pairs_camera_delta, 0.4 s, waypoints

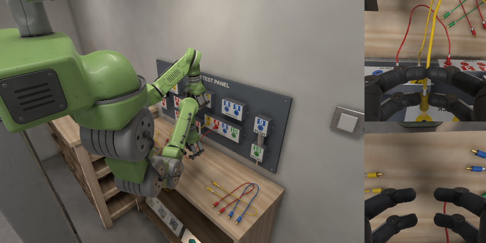R 40 158 1049, 6 86 51, -66 -35 67, 20, tips 19 -18 131, 18 18 130, -18 18 131, -18 -18 131. L 77 -67 1092, 15 81 57, -66 -35 66, 0, tips 19 8 130, 18 -5 131, -18 -12 130, -18 11 129. Base. Camera 805, -6 -86 -51

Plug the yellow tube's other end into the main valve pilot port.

R: position x=+0 y=+0 z=+0 grip=+1 thumb thumb_x=+0 thumb_y=-1 thumb_z=+0 index index_x=+0 index_y=+0 index_z=+0 middle middle_x=+0 middle_y=+0 middle_z=+0 ring ring_x=+0 ring_y=+0 ring_z=+0 | L: position x=+13 y=-7 z=+10 rotation rx=+0.0 ry=+0.0 rz=-0.1 grip=+1 thumb thumb_x=+0 thumb_y=-10 thumb_z=-6 index index_x=+0 index_y=+16 index_z=-11 middle middle_x=+0 middle_y=+14 middle_z=-8 ring ring_x=+0 ring_y=-14 ring_z=-7 | base forward=+0 left=+1 turn_left=+0.0
